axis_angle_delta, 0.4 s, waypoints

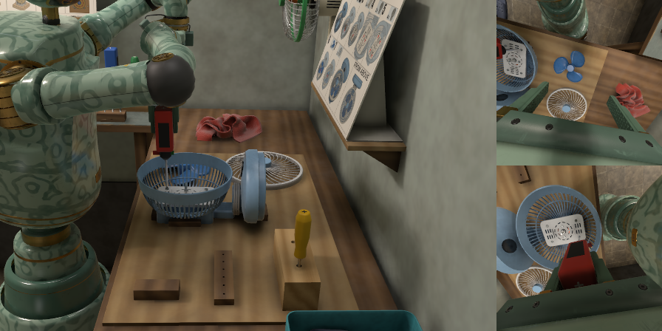R 332 -34 238, 1 1 -100, -100 -2 -1, 42. L 350 211 310, 0 0 -100, 0 100 0, 110. Base. Camera 449 -1219 700, 7 90 -43, 100 -6 4

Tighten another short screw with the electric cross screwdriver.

right position: 0.1 0.0 0.4; rotation: 0.06 0.08 0.99 7.5; gripper: 3.2
left position: 0.1 0.0 0.0
base: 0.0 0.0 0.0
